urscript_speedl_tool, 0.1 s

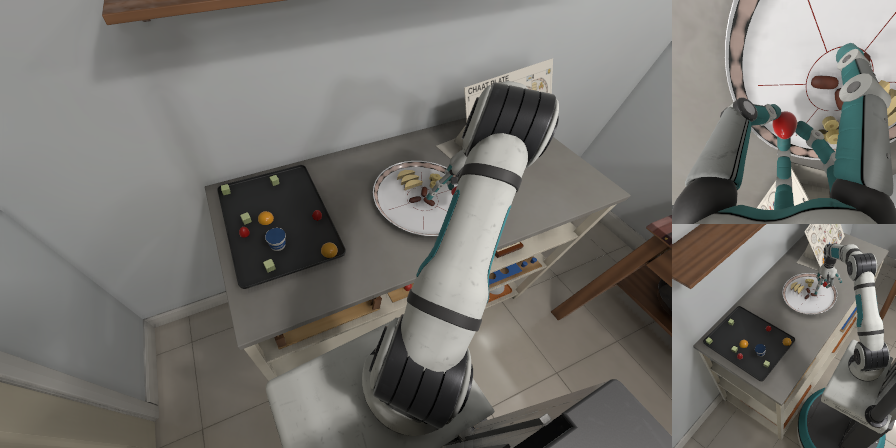R 381 720 690, 0 100 0, 5 0 100, 26, tips 0 -20 146, 89 -29 145, 13 18 147, -12 17 146, -94 -30 144. Base. Camera 1640, 0 79 61, 100 0 0

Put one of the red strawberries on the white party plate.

speedl(in_tool([-0.058, -0.001, 0.130, 0.00, 0.00, 0.00]), a=5)
rq_move(237)
set_thumb([0.000, 0.000, 0.000])
set_index([0.000, 0.000, 0.000])
set_middle([0.000, 0.000, 0.000])
set_ring([0.000, 0.000, 0.000])
set_little([0.000, 0.000, 0.000])
set_base([0.000, 0.000, 0.00])
